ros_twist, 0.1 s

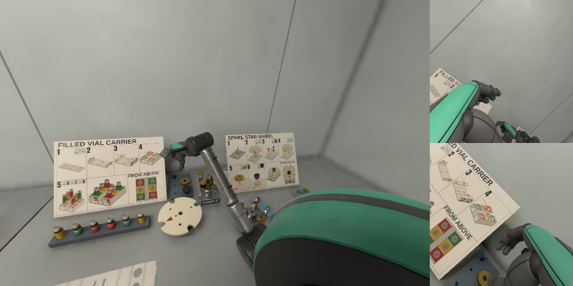R 557 -335 1052, 30 -6 -95, 94 -13 30, 42, tips 15 18 124, 24 75 125, 6 76 126, -10 41 67, -21 39 60. L 461 109 1292, -24 -97 1, -95 24 -19, 96, tips 15 12 123, 21 -106 124, 4 -106 125, -13 -107 122, -28 -104 102. Base. Head -46 22. Camera 98 -67 1386, 62 -67 -41, -71 -70 5

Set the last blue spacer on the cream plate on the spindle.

right_twist: {linear: {x: 0.159, y: -0.099, z: -0.054}, angular: {x: 0.09, y: 0.34, z: 0.05}}
right_gripper: {position: 0.042}
right_thumb: {thumb_x: 0.000, thumb_y: 0.000, thumb_z: 0.000}
right_index: {index_x: 0.000, index_y: 0.000, index_z: 0.000}
right_middle: {middle_x: 0.000, middle_y: 0.000, middle_z: 0.000}
right_ring: {ring_x: 0.000, ring_y: 0.000, ring_z: 0.000}
right_little: {little_x: 0.000, little_y: 0.000, little_z: 0.000}
left_twist: {linear: {x: 0.000, y: 0.000, z: 0.000}, angular: {x: 0.00, y: 0.00, z: 0.00}}
left_gripper: {position: 0.096}
left_thumb: {thumb_x: 0.000, thumb_y: 0.000, thumb_z: 0.000}
left_index: {index_x: 0.000, index_y: 0.000, index_z: 0.000}
left_middle: {middle_x: 0.000, middle_y: 0.000, middle_z: 0.000}
left_ring: {ring_x: 0.000, ring_y: 0.000, ring_z: 0.000}
left_little: {little_x: 0.000, little_y: 0.000, little_z: 0.000}
cmd_vel: {linear: {x: 0.000, y: 0.000}, angular: {z: 0.00}}
head: {pan: 0.00, tilt: 0.00}
